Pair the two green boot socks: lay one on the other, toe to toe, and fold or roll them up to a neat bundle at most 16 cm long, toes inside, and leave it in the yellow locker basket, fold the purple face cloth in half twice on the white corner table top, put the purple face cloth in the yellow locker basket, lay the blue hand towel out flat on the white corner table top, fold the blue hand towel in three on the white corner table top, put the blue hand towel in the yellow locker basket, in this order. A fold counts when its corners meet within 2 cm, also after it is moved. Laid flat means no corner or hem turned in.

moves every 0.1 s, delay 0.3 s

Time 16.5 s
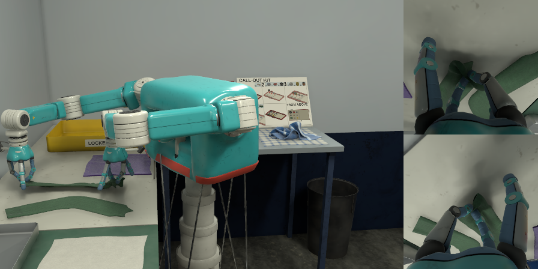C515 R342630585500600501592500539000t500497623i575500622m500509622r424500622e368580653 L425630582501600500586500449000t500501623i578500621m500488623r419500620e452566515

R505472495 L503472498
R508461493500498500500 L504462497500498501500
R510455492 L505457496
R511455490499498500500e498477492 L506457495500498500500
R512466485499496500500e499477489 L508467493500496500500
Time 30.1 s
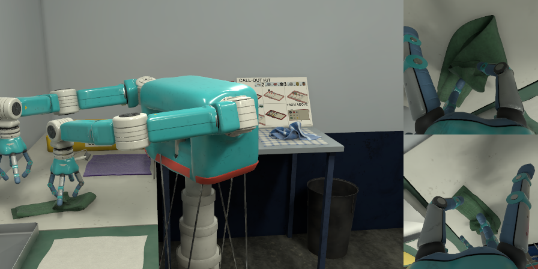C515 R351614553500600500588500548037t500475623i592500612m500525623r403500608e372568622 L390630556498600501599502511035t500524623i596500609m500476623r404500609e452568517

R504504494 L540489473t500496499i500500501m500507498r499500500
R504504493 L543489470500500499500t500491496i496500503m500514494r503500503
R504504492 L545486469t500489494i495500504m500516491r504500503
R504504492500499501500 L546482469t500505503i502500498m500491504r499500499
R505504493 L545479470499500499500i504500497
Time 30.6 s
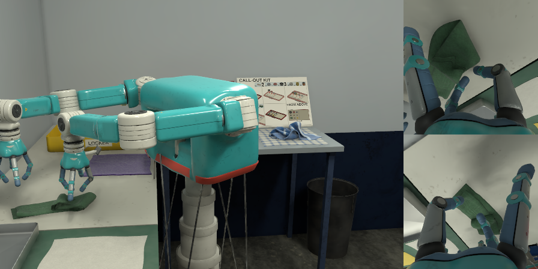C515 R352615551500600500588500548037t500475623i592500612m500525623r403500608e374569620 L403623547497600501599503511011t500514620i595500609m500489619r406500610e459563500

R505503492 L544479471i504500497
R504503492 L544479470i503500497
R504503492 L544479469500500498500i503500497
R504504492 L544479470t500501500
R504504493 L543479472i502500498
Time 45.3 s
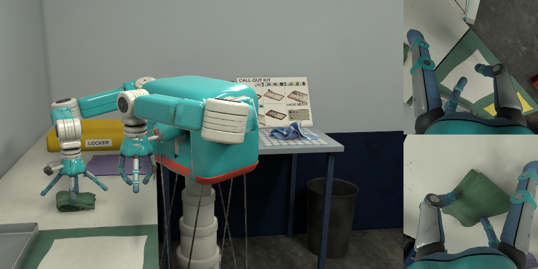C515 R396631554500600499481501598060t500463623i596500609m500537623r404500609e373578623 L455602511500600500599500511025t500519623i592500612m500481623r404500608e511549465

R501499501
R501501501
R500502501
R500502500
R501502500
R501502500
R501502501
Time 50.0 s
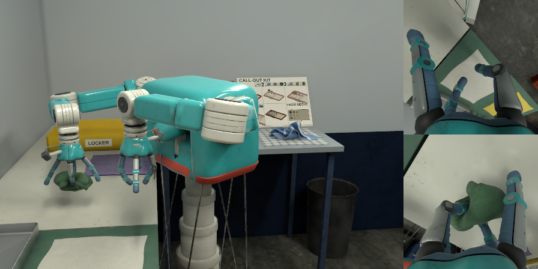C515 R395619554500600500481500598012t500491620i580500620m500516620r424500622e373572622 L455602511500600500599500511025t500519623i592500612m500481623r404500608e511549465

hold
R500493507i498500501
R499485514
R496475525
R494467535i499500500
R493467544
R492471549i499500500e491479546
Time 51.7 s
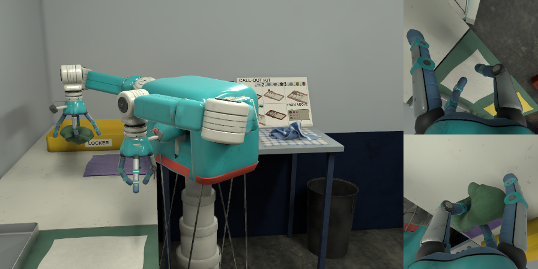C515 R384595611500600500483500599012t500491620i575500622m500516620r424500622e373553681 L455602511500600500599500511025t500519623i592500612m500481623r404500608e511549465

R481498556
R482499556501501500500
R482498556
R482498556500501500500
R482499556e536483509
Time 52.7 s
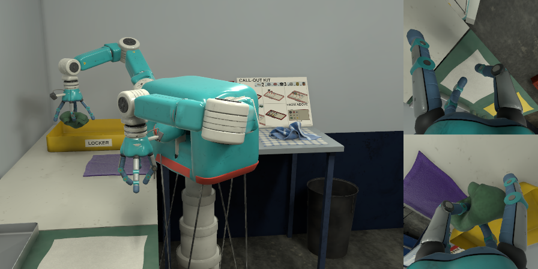C515 R364594671501600500486500599011t500491620i575500622m500516620r424500622e418527717 L455601511500600500599500511025t500519623i592500612m500481623r404500608e511549465

R483500557
R485500557
R491502557
R498504557500501501500
R503505557e501507504
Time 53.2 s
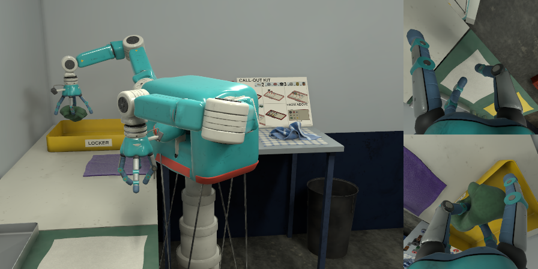C515 R354594702500600500487500599011t500491620i575500622m500516620r424500622e423526718 L455602511500600500599500511025t500519623i592500612m500481623r404500608e511549465

R507507558
R508508557
R509508557501501500500
R509507556
R508507551
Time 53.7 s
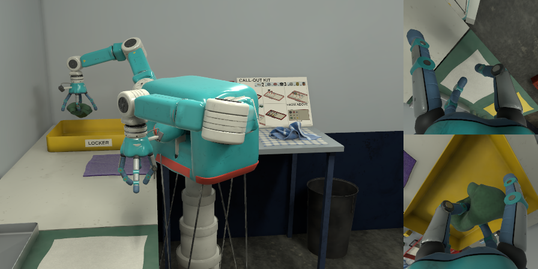C515 R353597733500600499488501599011t500491620i575500622m500516620r424500622e423529719 L455602511500600500599500511025t500519623i592500612m500481623r404500608e511549465

R506505540
R503503526
R502500512
R501499504
hold
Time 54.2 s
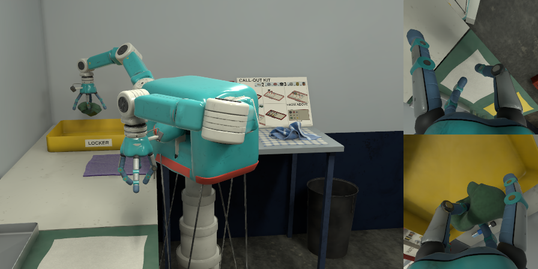C515 R358602761500600500489500599011t500491620i575500622m500516620r424500622e416535720 L455601511500600500599500511025t500519623i592500612m500481623r404500608e511549465

hold
hold
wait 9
R501504500
R501511500
R501521500
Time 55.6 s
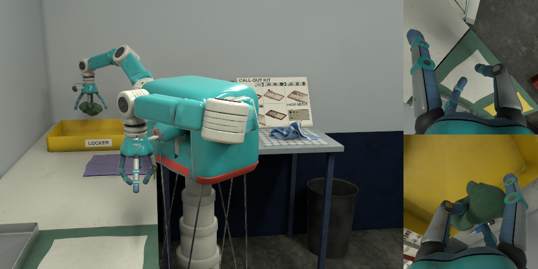C515 R358602764500600500489500599011t500491620i575500622m500516620r424500622e414537719 L455602511500600500599500511025t500519623i592500612m500481623r404500608e511549465

R501530500
R501534500500501500500
R501534499
R501532499
R501528500
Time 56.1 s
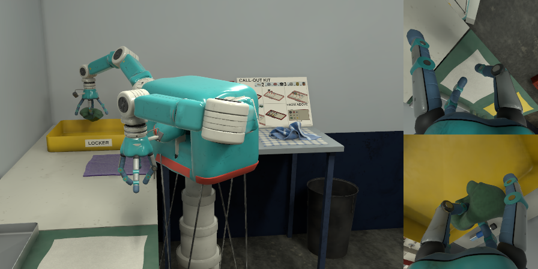C515 R358613764500600500489500599011t500491620i575500622m500516620r424500622e411540719 L455602511500600500599500511025t500519623i592500612m500481623r404500608e511549465

R501522501
R501517501
R501511501
R502507501t500522483m500468475
R501503500t500511492i505500497m500479486r495500497
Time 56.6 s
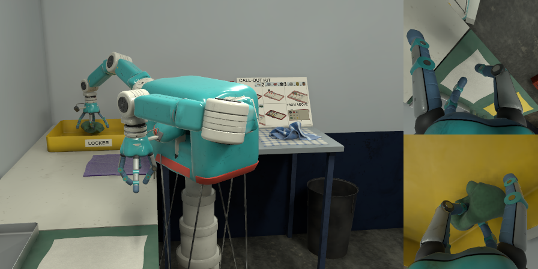C515 R358628763500600500489500599011t500491620i575500622m500516620r424500622e405544717 L455602511500600500599500511025t500519623i592500612m500481623r404500608e511549465

Rt500486502i512500494m500505500r486500492
Rt500468503i520500487m500526503r485500491
Rt500467502m500531503r487500491
Rt500472500m500529502r491500493
Rt500489500i503500497m500513501r493500494
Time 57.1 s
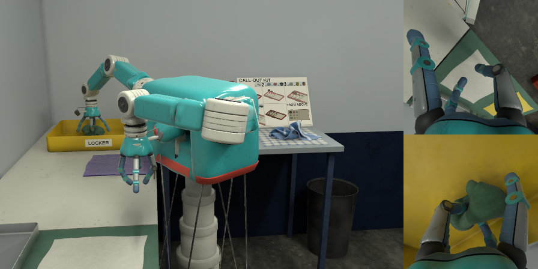C515 R358632764500600500489500599015t500487621i580500620m500516620r420500620e403546716 L455602511500600500599500511025t500519623i592500612m500481623r404500608e511549465

Rt500499500i503500497m500503500
Ri503500497
Ri503500497
hold
hold
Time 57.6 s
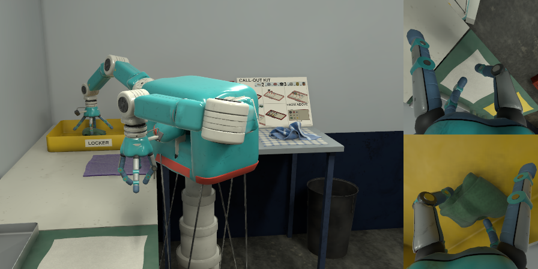C515 R358632763500600500489500599079t500453623i593500612m500546623r405500609e403546716 L455602511500600500599500511025t500519623i592500612m500481623r404500608e511549465

hold
Ri505500495
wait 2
Ri503500497
R500497500i503500497
R500491500
R500482500
R500469500e512485502
R500459498t500504500m500496500
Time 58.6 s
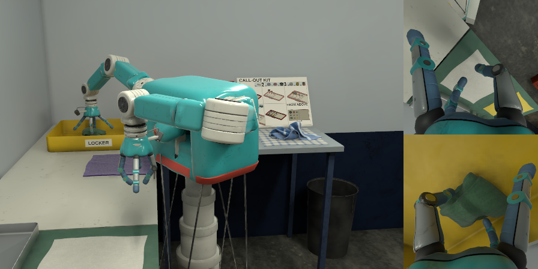C515 R358631763500600500489500599076t500455623i593500612m500545623r404500608e403545716 L455602511500600500599500511025t500519623i592500612m500481623r404500608e511549465

R499460489t500512500m500488500
R495469476t500512500m500488500
R492481460t500512500m500488500
R490493446t500512500m500488500
R490499439t500512500m500488500
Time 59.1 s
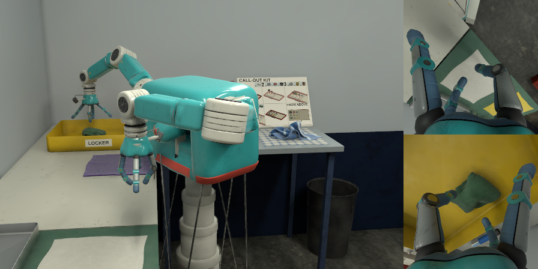C515 R358614760500600500490500599063t500462623i593500612m500539623r404500608e410537718 L455602511500600500599500511025t500519623i592500612m500481623r404500608e511549465

R492500436499500500500t500506500m500493500
R495500436t500509497i502500498m500486495r502500502
R498500436t500503500i504500497m500496500r500500501
R500500436t500508497i503500497m500489496r501500501
R501499435t500517491i501500499m500477487r504500503
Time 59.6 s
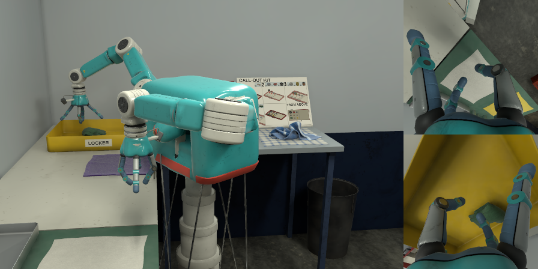C515 R353611730500600501489499599033t500478623i593500612m500524623r404500608e417528717 L455602511500600500599500511025t500519623i592500612m500481623r404500608e511549465

R503498436t500502499i503500497m500496499r500500499e494503499
R506497438t500507497i501500499m500489495r500500499e492506500
R513494439t500489506i506500495m500514508r496500497
R520491441
R525490442i503500497
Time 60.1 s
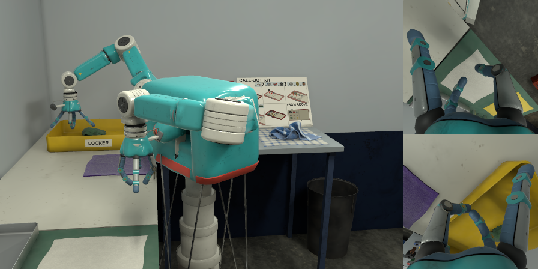C515 R353611695500600500489499599003t500490618i592500612m500506617r409500613e416526715 L455602511500600500599500511025t500519623i592500612m500481623r404500608e511549465

R527489443i502500498r497500497
R528488443500500499500r497500497
R528488443i503500497
R527486444r498500498
R527484446
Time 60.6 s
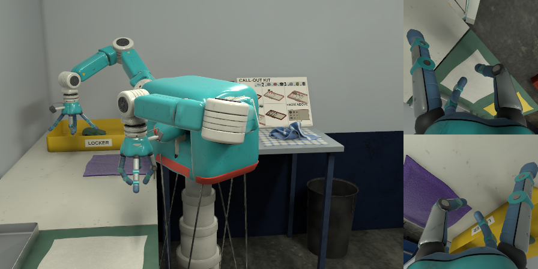C515 R365607663499600500489499599024t500481623i594500611m500518623r406500611e412528714 L455601511500600500599500511025t500519623i592500612m500481623r404500608e511549465

R527483447i502500498
R525484451r498500498e452535467
R520488462e463524468
R514491475500500500500r498500498
R507495489i502500498r496500496
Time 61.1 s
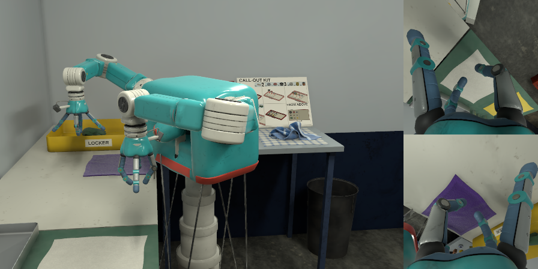C515 R380599633500600500489500599024t500481623i594500611m500519623r407500612e392544707 L455602511500600500599500511025t500519623i592500612m500481623r404500608e511549465

R503498497
hold
Ri502500498
R500499501 B499500500
Ri502500498 B492500500
Ri502500498 B479500500
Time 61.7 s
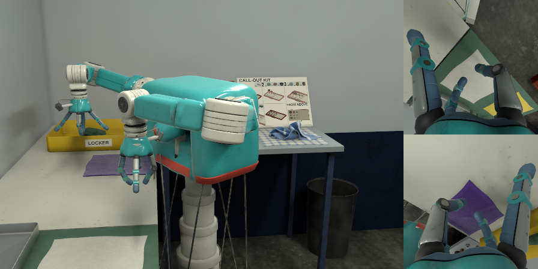C515 R385596624500600500489500599024t500481623i593500612m500519623r408500612e380552696 L455602511500600500599500511025t500519623i592500612m500481623r404500608e511549465

Ri502500498 B465500500
B454500500
B446500499
B443500499
B443500499
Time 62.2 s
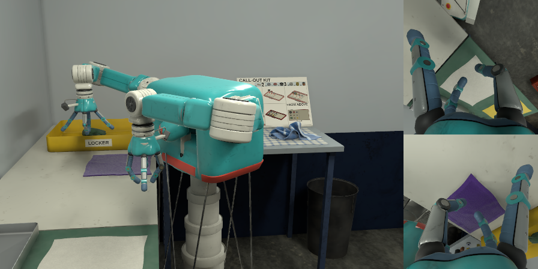C515 R391597629500600500489500599024t500481623i591500613m500519623r408500612e387552701 L461602516500600500599500511025t500519623i592500612m500481623r404500608e518549470

B449500499
B458500499
B470500499
B485500499
B496500496
